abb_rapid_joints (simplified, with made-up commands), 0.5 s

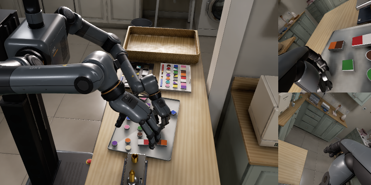R joints 40 123 -34 92 -71 63 -163, 503 -486 451, 0 0 -100, 94 -35 0, 96, tips 17 -13 122, 29 106 123, 6 107 125, -18 107 121. L joints 46 30 -67 88 39 -43 24, 594 -42 28, 4 -3 -100, -68 73 -5, 14, tips 16 -28 123, 25 -67 125, 6 -50 123, -13 -41 61. Torso joints 695. Base. Camera 534 -1025 1033, -4 77 -63, 100 7 2
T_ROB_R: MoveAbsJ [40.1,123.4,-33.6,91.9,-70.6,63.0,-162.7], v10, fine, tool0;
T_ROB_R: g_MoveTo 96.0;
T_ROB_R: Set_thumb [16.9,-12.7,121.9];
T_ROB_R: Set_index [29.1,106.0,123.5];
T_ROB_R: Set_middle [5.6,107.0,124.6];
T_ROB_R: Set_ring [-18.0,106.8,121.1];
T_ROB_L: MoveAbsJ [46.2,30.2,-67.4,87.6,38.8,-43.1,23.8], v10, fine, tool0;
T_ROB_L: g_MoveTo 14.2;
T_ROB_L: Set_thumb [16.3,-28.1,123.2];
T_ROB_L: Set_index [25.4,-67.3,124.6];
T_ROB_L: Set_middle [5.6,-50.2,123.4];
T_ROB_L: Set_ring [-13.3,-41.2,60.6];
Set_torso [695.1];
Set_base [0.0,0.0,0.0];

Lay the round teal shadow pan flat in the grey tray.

T_ROB_R: MoveAbsJ [40.0,123.4,-33.6,91.9,-70.6,63.1,-162.6], v10, fine, tool0;
T_ROB_L: MoveAbsJ [40.5,27.7,-69.7,90.2,7.2,-47.1,33.1], v50, fine, tool0;
T_ROB_L: g_MoveTo 0.0;
T_ROB_L: Set_thumb [17.3,-34.1,122.2];
T_ROB_L: Set_index [25.4,-62.8,123.6];
T_ROB_L: Set_middle [5.6,-49.5,122.7];
T_ROB_L: Set_ring [-13.3,-41.2,59.6];
